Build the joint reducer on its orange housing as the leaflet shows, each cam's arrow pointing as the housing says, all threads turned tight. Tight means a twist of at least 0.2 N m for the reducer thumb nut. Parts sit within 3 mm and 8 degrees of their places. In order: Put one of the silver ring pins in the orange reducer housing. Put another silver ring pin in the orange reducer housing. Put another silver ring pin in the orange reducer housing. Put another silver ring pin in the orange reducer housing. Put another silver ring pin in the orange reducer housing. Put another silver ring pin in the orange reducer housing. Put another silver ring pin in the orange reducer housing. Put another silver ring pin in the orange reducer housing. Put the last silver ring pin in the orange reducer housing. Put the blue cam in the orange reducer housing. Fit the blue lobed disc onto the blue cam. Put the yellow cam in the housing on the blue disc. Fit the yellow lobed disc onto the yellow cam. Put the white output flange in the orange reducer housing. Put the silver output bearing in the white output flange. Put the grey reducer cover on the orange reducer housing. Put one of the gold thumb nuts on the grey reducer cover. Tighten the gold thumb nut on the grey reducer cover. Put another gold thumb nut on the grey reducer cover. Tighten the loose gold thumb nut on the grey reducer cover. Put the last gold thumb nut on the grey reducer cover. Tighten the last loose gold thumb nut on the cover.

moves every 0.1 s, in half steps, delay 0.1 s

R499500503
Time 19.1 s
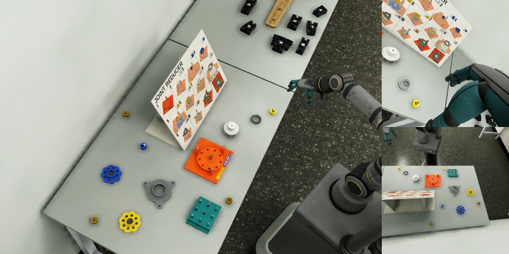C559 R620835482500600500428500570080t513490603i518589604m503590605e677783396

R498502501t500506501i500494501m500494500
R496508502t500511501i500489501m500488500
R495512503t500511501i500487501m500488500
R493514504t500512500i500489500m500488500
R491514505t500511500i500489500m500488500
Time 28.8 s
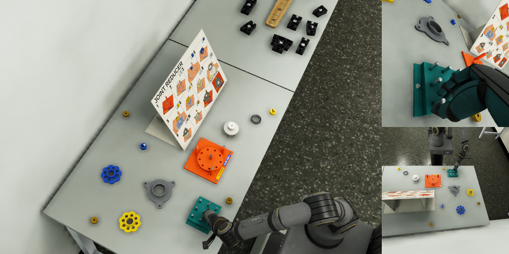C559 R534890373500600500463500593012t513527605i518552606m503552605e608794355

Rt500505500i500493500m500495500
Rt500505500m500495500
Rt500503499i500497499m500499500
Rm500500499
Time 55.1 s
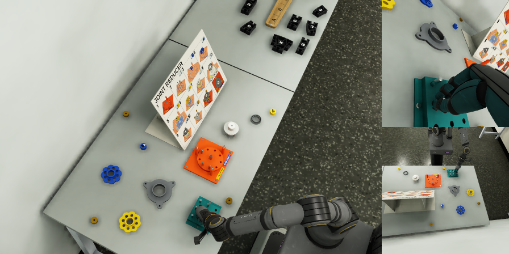C559 R526890377500600500462500593001t513532605i518546606m503546606e603797354

R501478502
R499458503
R499438503
R501418506
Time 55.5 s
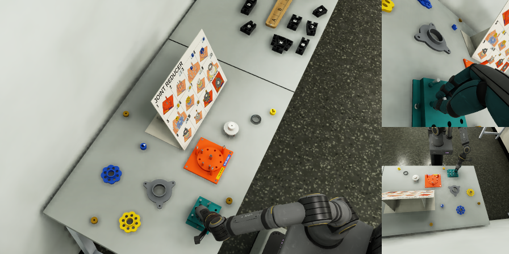C559 R526887377500600500462500592001t513533604i518547605m503546605e604797355

R505402515500502500500
R512406541500506500500
R524428578502514499500
R532458612502520499500
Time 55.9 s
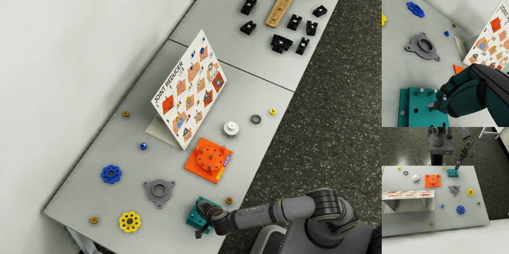C559 R527876378500600500462500593001t513533604i518547605m503546605e610792358

R538480633500524500500
R544492644500526500500
R545498647500526500500
R545498647500526500500
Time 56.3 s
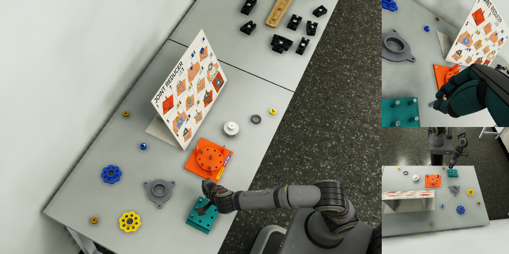C559 R531869394500600500472500596001t513533604i518547605m503546605e613790363

R544500648500526500500
R543508642500524500500
R539522630502524499500
R531542601502518499500
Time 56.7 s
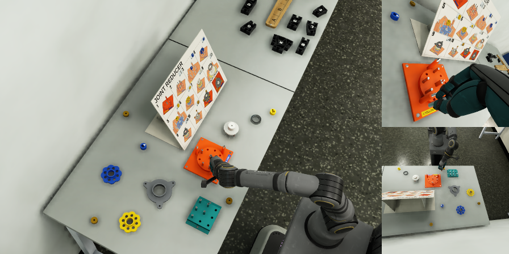C559 R539869420500600500488500599001t513533604i518547605m503546605e612790368

R520562566
R510570533500506500500
R505564513
R502546504
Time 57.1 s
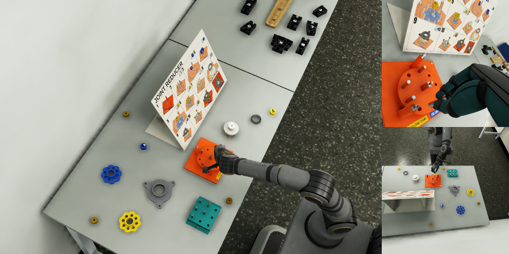C559 R543877433500600500495500600001t513533604i518547605m503546605e607793371

R501526502
hold
hold
hold
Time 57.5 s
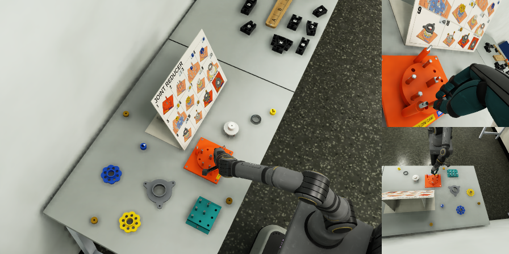C559 R543883433500600500496500600001t513533604i518547605m503546605e604795371

hold
R500506500
R499510498
R500514500
R501512502
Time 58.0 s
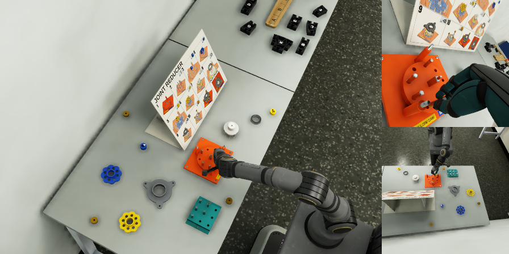C559 R543884433500600500496500600001t513533604i518547605m503546605e604795371

R502512504
R503510505
R503510505
R503510505
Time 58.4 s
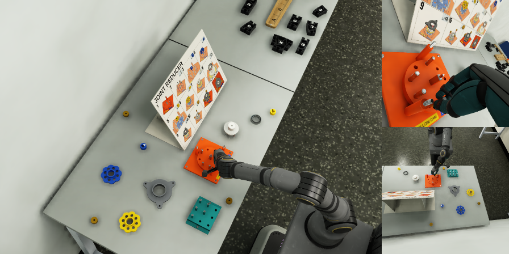C559 R543885433500600500496500600001t513533604i518547605m503546605e603796371

R501510502
R500512500
R499512498
R499512498
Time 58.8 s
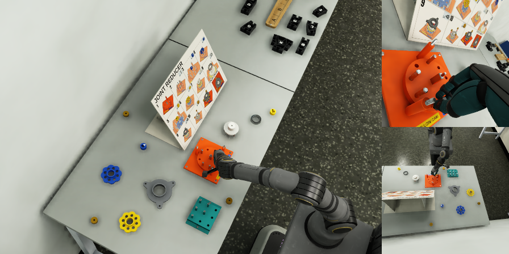C559 R544887433500600500496500600001t513533604i518547605m503546605e602797371

R499508498
hold
hold
hold
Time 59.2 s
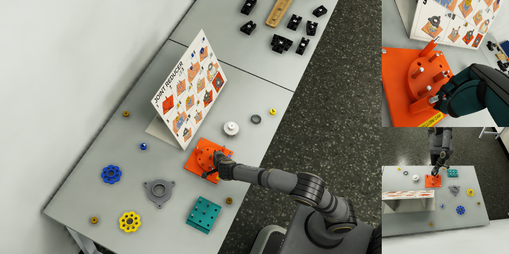C559 R543889433500600500496500600001t513533604i518547605m503546605e601797371

Rt500502500
Rt500501500i500499500m500499500
Rt500499500i500501500m500501500
Ri500502500m500502500
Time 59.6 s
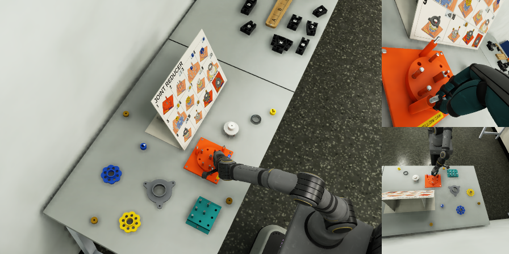C559 R543889433500600500496500600002t513532605i518547606m503546606e601797371

Rt500498500i500502500m500503500
Rt500497500i500503500m500503500
Rt500495500i500505500m500505500
Ri500503500
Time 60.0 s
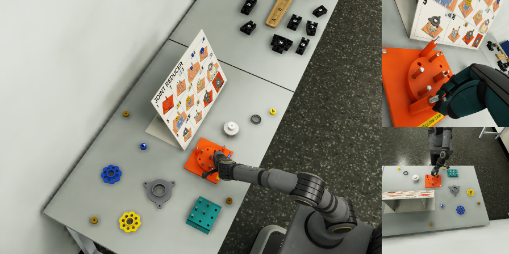C559 R543889433500600500496500600007t512530605i518550605m503549606e601797371

Ri500502500
hold
R500498500
R501486502
R501468502
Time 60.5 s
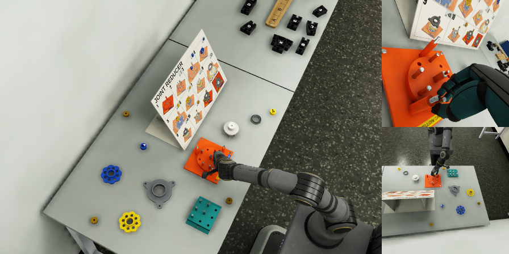C559 R543889433500600500496500600013t512526605i518553605m503553606e601797371

R501448502
R498434496
R490432467500492500500
R481438431500486500500
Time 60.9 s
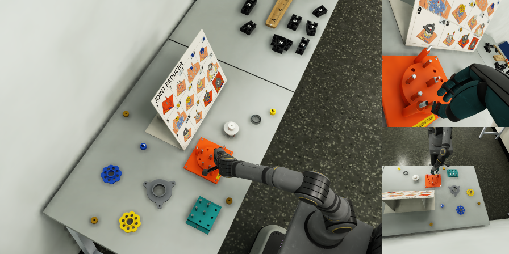C559 R543882433500600500496500600014t512526605i518553605m503553606e604795371

R473458393500478500500
R466478371500474500500
R464492357500470500500
R462498353500470500500
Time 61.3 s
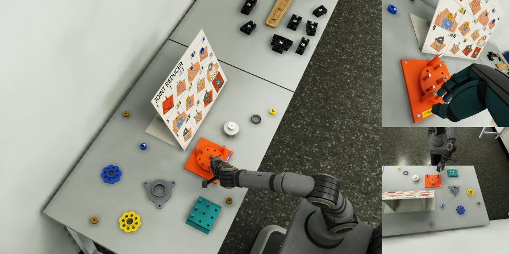C559 R539874417499600500485500599014t512526605i518553605m503553606e610791367

R461500352500468500500
R464506357499470498500
R468526379499474498500
R476548409497482499500
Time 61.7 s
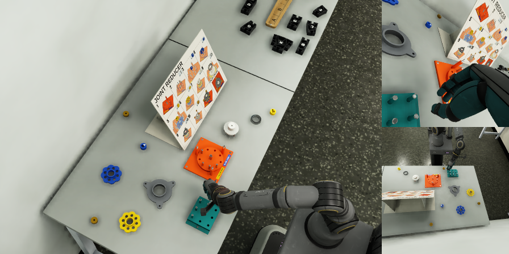C559 R533875394500600501468499595014t512526605i518553605m503553606e612790362

R486566446498488501500
R494572474
R498564492
R500552500
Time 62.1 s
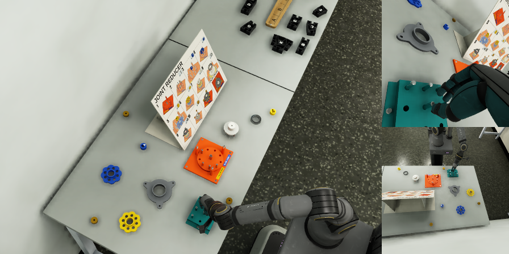C559 R530884384500600500462500593014t512526605i518553605m503553606e608793358

R501532502
hold
hold
hold
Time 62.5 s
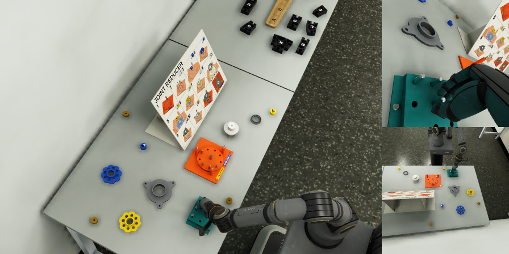C559 R530890384500600500462500592014t512526605i518553605m503553606e605795356

hold
Rt500506500i500495500m500494500
hold
Rt500506500i500494500m500494500
Rt500506500i500494500m500494500
Rt500506500i500494500m500494500
